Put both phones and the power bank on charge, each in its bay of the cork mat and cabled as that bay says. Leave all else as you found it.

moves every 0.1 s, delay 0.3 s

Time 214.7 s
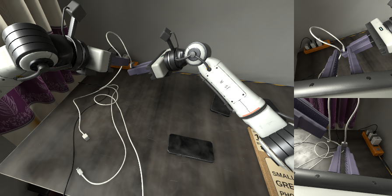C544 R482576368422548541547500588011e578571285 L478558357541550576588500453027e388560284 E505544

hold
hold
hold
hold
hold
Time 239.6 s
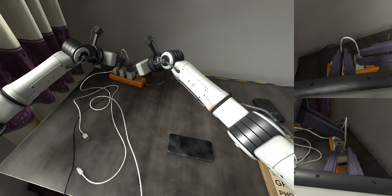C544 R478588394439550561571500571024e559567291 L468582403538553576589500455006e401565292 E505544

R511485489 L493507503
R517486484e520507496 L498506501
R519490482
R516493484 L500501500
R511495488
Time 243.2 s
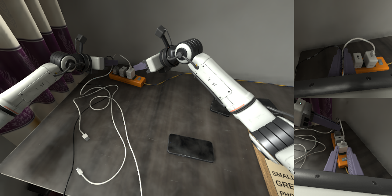C544 R488580384441554559571500571024e572569288 L459587405544545578589486457006e396569286 E505544

L502503500498500510500
L503504501498500509500
L504504501499500506500
L505505501499500503500
L504510501
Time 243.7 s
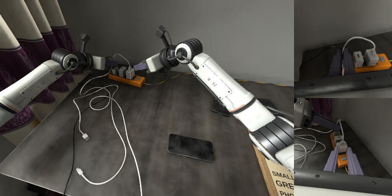C544 R488580384441554559571500571024e572569288 L458588405539550577590495458006e397567288 E505544

L503516500
L502520500
L502525500498500501500
L501530500
L501530499
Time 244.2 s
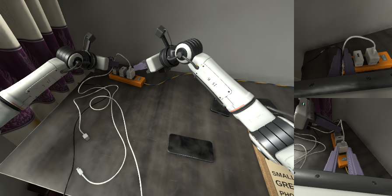C544 R488580384441554559571500571024e572569288 L460589406536552578591500458006e398567289 E505544

L501531499
hold
hold
R501505506498503498491 L501524500
R503508509495507497476 L500517500
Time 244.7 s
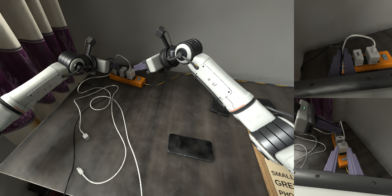C544 R488579384441554560571500571024e572569289 L460590406536549579591501458006e398569289 E505544

R504511511493511495500 L500509499
R505513513493514494500 L500503499497500501516
R503515512494512495500 L500501499
R500518509496508496500
R498522508498504498500
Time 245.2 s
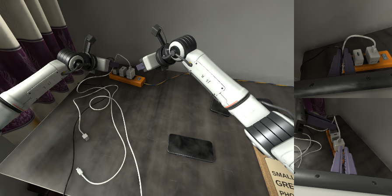C544 R490583387451562562579501561000e569566290 L459590406536552578591500458006e398567289 E505544

R497524507 L500498499
R497523505 L498494494
R498519504 L494489488
R498515502 L490485480
R499513500 L486482474
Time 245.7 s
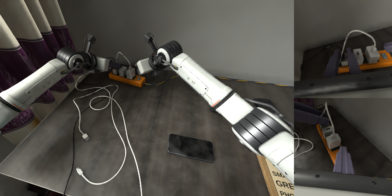C544 R490594391461567563585500553000e561565291 L459590405536553577591500458022e398567289 E505544

R501511499 L481484470
R501509498 L478488470
R501502498 L477491471
R501492497 L476491470
R503477495 L476491470e472482471
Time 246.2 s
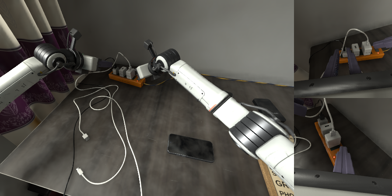C544 R489598393460566564585500553000e560567291 L452581392535553577591500458022e387565282 E505544

R505465491 L477490471
R507462489 L482492476
R508464489 L488495483
R506471491 L493498492
R504480493
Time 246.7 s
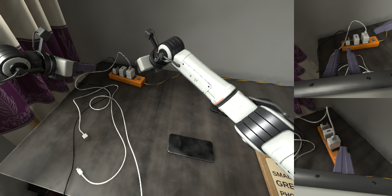C544 R491587390461567563585500553000e562564291 L439576375535553577591500458022e372557266 E505544

R502489497
R501497499
hold
hold
L499502497498498500500
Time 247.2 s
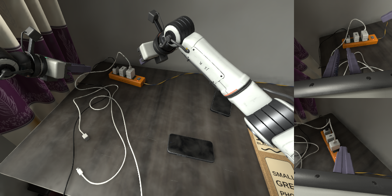C544 R493575386461567563585500553000e566559293 L436575372536553577591500458022e369554261 E505544

L497504494497495500506
L495507490495491500500
L493510487493488501511
L492511484492486501500
L492512483491485501508
L491512482491484501500
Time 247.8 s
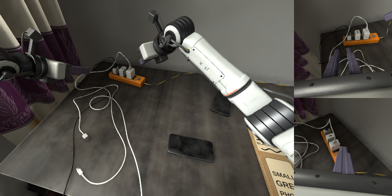C544 R493575386461567563585500553000e567559293 L435577370530557577594498465022e369553260 E505544

L491512482491484500505
L491512482492485500500
L492512481491485501500
L492512481491485501500
L492512481491485501500
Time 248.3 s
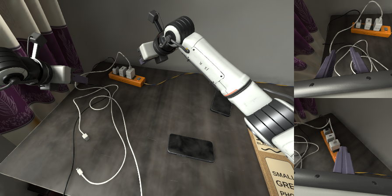C544 R493575386461567563585500553000e566559293 L430583360508569572600496494043e371555263 E505544

L492513483492486501500
L493514486493487501500
L495519493495491501500
L496522500497496500500
L497522503
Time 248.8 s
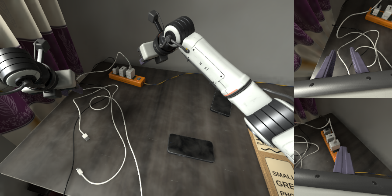C544 R493575386461567563585500553000e566559293 L426589350488579560598498522043e375558269 E505544

L498518504
L499510503
hold
hold
hold
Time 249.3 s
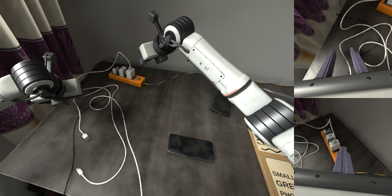C544 R493575386461567563585500553000e567559293 L424600349483582555595500530043e376562269 E505544

L501505500500500500486
L501511500
L500513500
L500511500
L500507500
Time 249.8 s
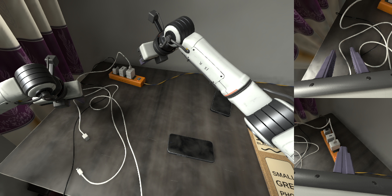C544 R493575386461567563585500553000e566559293 L424602350483582555595500530043e376562269 E505544

hold
hold
L500500500500500500470
hold
hold
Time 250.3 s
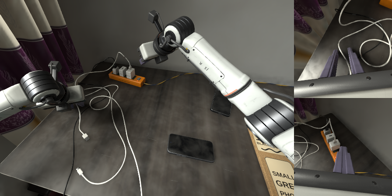C544 R493575386461567563585500553000e567559293 L424606350483582555595500530030e376564268 E505544

hold
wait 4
L501496501
L502488501
L506476501501501500500
L510465500502503501500
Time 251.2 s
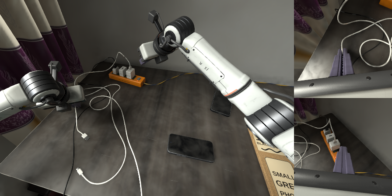C544 R493575386461567563585500553000e567559293 L424606350483582555595500530002e376564268 E505544

L514458501505505501500
L519457503509509501500
L523458504512512502500
L525458504512513502500e500489505
R500500497501499500510e501505498 L529460503510513502500
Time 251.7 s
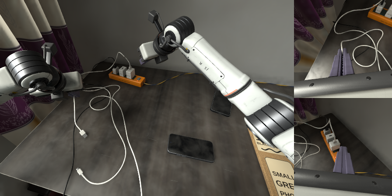C544 R493575386461567563585500553000e566559293 L429589350485578560597499524002e378561272 E505544

R501499490501498501507 L534463503509514501500
R502499481502496503513 L539465503507514500500
R502497470504493504500 L544466502505513499500
R502497461505491505514 L546468501504513499500
R502495456506490506500 L546468501504513500500
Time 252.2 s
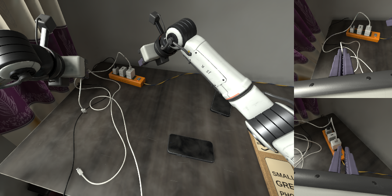C544 R493575383459566563584500555010e568561292 L445567352501565576600500499002e380556277 E505544

R502495454506489506517 L543469501503513500500
R502496453506489506500 L539472501503511499500
R502496452506489506504 L531478501503508499500
R502496452505488506500 L521485500502505499500
R502495454505489506500 L514490500501503500500
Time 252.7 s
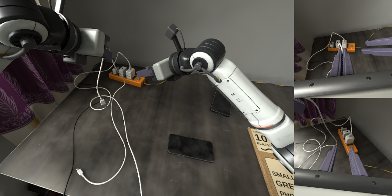C544 R494573360442554561573501568036e584573282 L470549353520559578597500475002e393552291 E505544

R502496457505490506500 L511492500
R502496465504492505500 L510493500
R501497476503494503500 L510493500
R500498486502496501500 L507494501
hold
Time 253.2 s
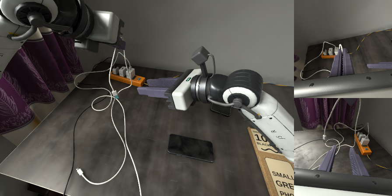C544 R496571335426540553559501581040e599582266 L480542353525557578595501469002e401548297 E505544

hold
L500500500
hold
hold
hold
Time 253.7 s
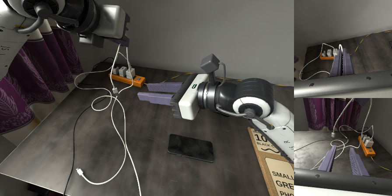C544 R496570330423538551555500584040e603583262 L482540353525557578595501469002e405546299 E505544

hold
hold
hold
hold
hold
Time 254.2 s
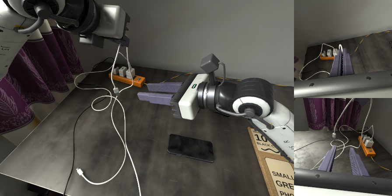C544 R496570330423538551555500584040e603582262 L482540353525557578595501469002e405546299 E505544

R498501500499497501500
R496502501499494502496
R494503503499490503500
R491504503498487503492
R490504504497485504500
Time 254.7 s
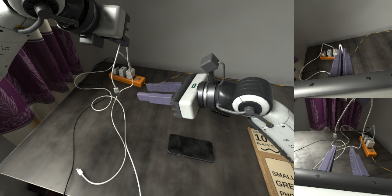C544 R495570330421538548552501585040e603582262 L482540353525557578595501469002e405546299 E505544

R490504504497484505497
R490504504497483505500
R490504503498483504497
R490503503498483504500
R490503503497483505500
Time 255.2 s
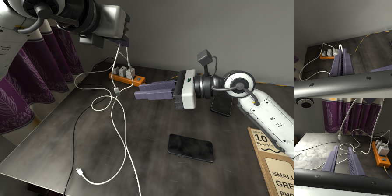C544 R491572332409533524528508596029e600581266 L482540353525557578595501469002e405546299 E505544

R490504503497483505500
R491504503498484504500
R492503503498485504500
R493504502498487503500
R492504501499492502500
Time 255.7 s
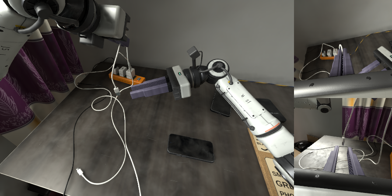C544 R485574334403524491494514599026e586580276 L482540353525557578595501469002e405546299 E505544

R490503499499496501500
R489503498
R488503498
R487503497
R486503496
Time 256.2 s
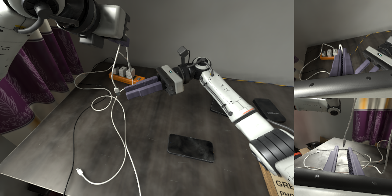C544 R480576334406519473476516596026e573575284 L482540353525557578595501469002e405546299 E505544

R487503496
R489503497
R493501498
hold
R500500500
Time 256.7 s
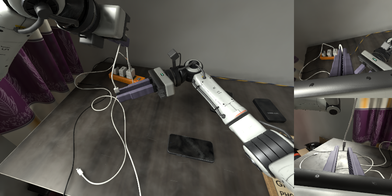C544 R473577332406519473476516596026e570577284 L482540353525557578595501469002e405546299 E505544

hold
hold
hold
hold
R500500500500500500474
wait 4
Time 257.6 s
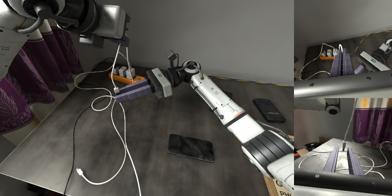C544 R472578332406519473476516596026e569577284 L482540353525557578595501469002e405546299 E505544

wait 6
L500500500500500500528
hold
hold
hold
hold
hold
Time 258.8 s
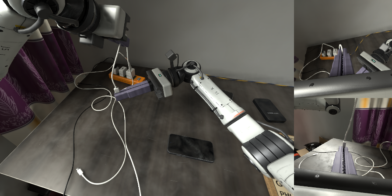C544 R472578332406519473476516596003e569577284 L482540353525557578595501469002e405546299 E505544

hold
hold
L499499499
L497496495
L493492490
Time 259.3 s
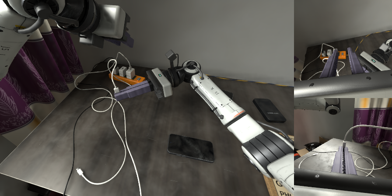C544 R472578332406519473476516596003e569577284 L482540353525557578595501469030e405546299 E505544

L487486482e484483494
R501500501501500500500 L483484477500502499500e475480488
R502498504503499499500 L484492480501507498500
R504497508505498498500 L487504487503512496500
R505496514508497498500 L490516493504517495500
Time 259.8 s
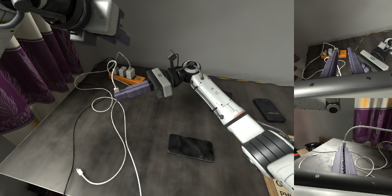C544 R472577332406519473476516596003e569577284 L479537348525557578595501469030e401542298 E505544

R507494518510497498500 L493520496505520495500
R506494516509497498500 L494522497505521495500
R505496511507498498500 L493523497505521494497
R503498506 L493522496506521494500
L493522496506521494497
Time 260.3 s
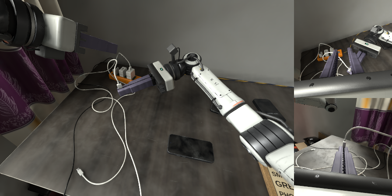C544 R475576338407525472473506596003e567570288 L473541341548550572584497446030e381551280 E505544

L492522497506521494500
L491522497506521494500
L492521496506520494500
L494518495505518495500
L495514496504514496500
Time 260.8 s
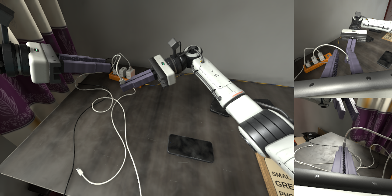C544 R476575341408528472471500596003e565566290 L468553340578537551556496417027e367554254 E505544

L497509497503509498500
L499505498502504499500
hold
hold
hold
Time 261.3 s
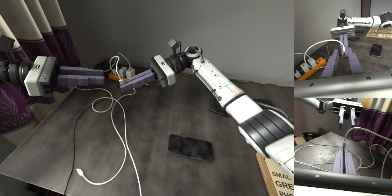C544 R476575341408528472471500596003e565566290 L464562338592526529530500405027e370566254 E505544

hold
L507502502500501500500
L514504504
L521506506501501501500
L524507507
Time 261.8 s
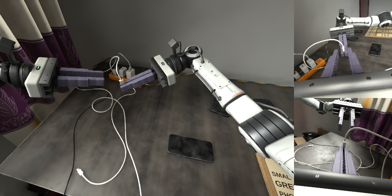C544 R476575341408528472471500596003e565566290 L465563338592526528529500404027e371566254 E505544

R500500500 L522506507501500500500
L517505506
L514504504
L512503503
L507501502
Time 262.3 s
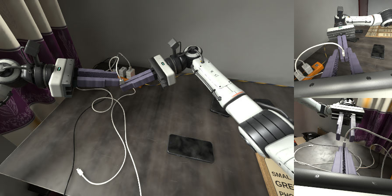C544 R476575341408528472471500596003e565566290 L476566341593526527528502404027e376571261 E505544

L502501501
hold
L500500500500500500473
hold
hold
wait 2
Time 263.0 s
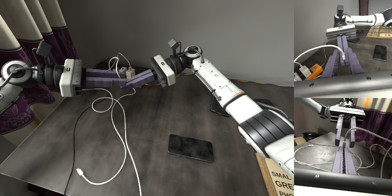C544 R476575341408528472471500596003e565566290 L480567342593526527528502404027e379573264 E505544

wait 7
R500500500500500500527
hold
hold
hold
hold
hold
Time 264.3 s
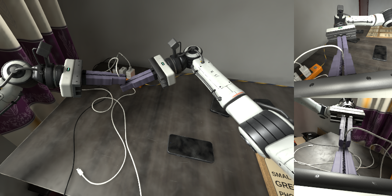C544 R476575341408528472471500596003e565566290 L480567342593526527528502404006e379573264 E505544

hold
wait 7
R504499501
R512497503
R521496507500501500500
R528495510500503500500
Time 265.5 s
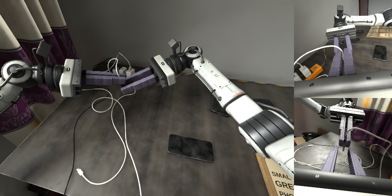C544 R476575341408528472471500596030e565566290 L480567342593526527528502404006e379573264 E505544

R528497511500508499500 L500497500
R521500511500513499500 L499491501500499500500
R514503510500517499497 L496492507499495501500
R511503509500518499500 L492501516498490503500
R511504509499518499500e526521479 L489509523497485503500
